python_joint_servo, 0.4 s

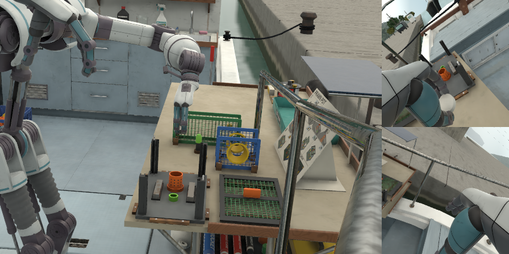R joints 15 86 37 95 87 -94 2, 501 -689 1418, 0 -1 -100, 100 0 0, 119, tips 21 -14 152, 30 130 154, 6 130 155. L joints 83 51 -81 114 91 -53 -21, 576 70 1037, 0 -2 -100, -20 98 -2, 38, tips 21 -28 153, 30 -88 155, 6 -86 154. Torso joints 549. Base. Camera 1020 -1632 1659, -22 92 -33, 97 25 6
right.servo_j([0.266, 1.498, 0.644, 1.653, 1.510, -1.641, 0.034])
right.gripper.move(0.119)
right.move_thumb(0.021, -0.014, 0.152)
right.move_index(0.030, 0.130, 0.154)
right.move_middle(0.006, 0.130, 0.155)
left.servo_j([1.457, 0.898, -1.418, 1.986, 1.587, -0.932, -0.371])
left.gripper.move(0.038)
left.move_thumb(0.021, -0.028, 0.153)
left.move_index(0.030, -0.088, 0.155)
left.move_middle(0.006, -0.086, 0.154)
torso.move(0.549)
base.move(0.000, 0.000, 0.000)

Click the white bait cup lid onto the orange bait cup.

right.servo_j([0.264, 1.497, 0.641, 1.651, 1.511, -1.638, 0.034])
left.servo_j([1.459, 0.657, -1.472, 1.856, 1.455, -0.893, -0.233])
left.gripper.move(0.023)
left.move_thumb(0.024, -0.058, 0.145)
left.move_index(0.030, -0.066, 0.149)
left.move_middle(0.006, -0.077, 0.151)
